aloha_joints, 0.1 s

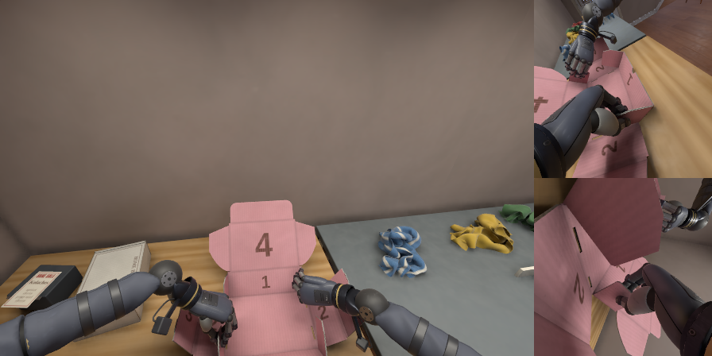R joints 3 49 -28 108 60 -21 -88, 524 -217 67, 85 -4 -53, 5 100 0, 0, tips 15 41 124, 22 53 125, 5 53 125, -13 54 123, -28 51 109. L joints 62 35 -86 94 102 -57 -42, 419 42 68, -24 1 -97, 5 100 -1, 0, tips 15 -41 124, 22 -52 125, 4 -53 124, -12 -52 121, -28 -51 110. Torso joints 749. Base. Head -12 30. Camera 137 -18 686, 85 -18 -49, -21 -98 0
[1.083, 0.609, -1.506, 1.634, 1.774, -0.996, -0.732, 0.00, 0.015, -0.041, 0.124, 0.022, -0.052, 0.125, 0.004, -0.053, 0.124, -0.012, -0.052, 0.121, -0.028, -0.051, 0.110, 0.046, 0.857, -0.497, 1.893, 1.053, -0.361, -1.532, 0.00, 0.015, 0.041, 0.124, 0.022, 0.053, 0.125, 0.005, 0.053, 0.125, -0.013, 0.054, 0.123, -0.028, 0.051, 0.109, 0.749, 0.000, 0.000, 0.000, -0.207, 0.519]

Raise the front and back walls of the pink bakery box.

[1.081, 0.577, -1.507, 1.582, 1.784, -1.018, -0.764, 0.00, 0.019, -0.073, 0.108, 0.019, -0.033, 0.116, 0.004, -0.048, 0.122, -0.011, -0.047, 0.119, -0.028, -0.051, 0.110, 0.013, 0.848, -0.480, 1.899, 1.024, -0.357, -1.513, 0.00, 0.018, 0.070, 0.110, 0.019, 0.038, 0.118, 0.005, 0.043, 0.119, -0.011, 0.043, 0.117, -0.027, 0.052, 0.109, 0.748, 0.000, 0.000, 0.000, -0.207, 0.519]
